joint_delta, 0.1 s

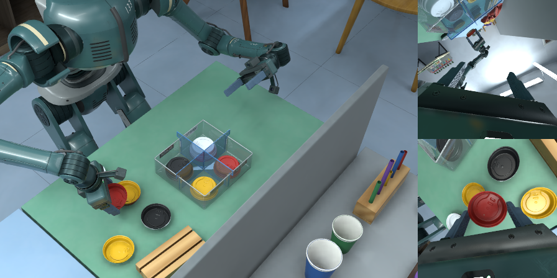R joints 102 78 -114 112 -73 64 -29, 395 -302 873, 4 39 -92, 84 -52 -18, 82. L joints 24 31 -4 93 -59 85 -111, 458 162 988, 1 -100 0, 71 0 71, 95. Torso joints 343. Base. Camera 1116 -803 2072, -41 52 -75, 76 65 3

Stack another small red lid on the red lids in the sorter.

R454445541457656430466497 B500500500
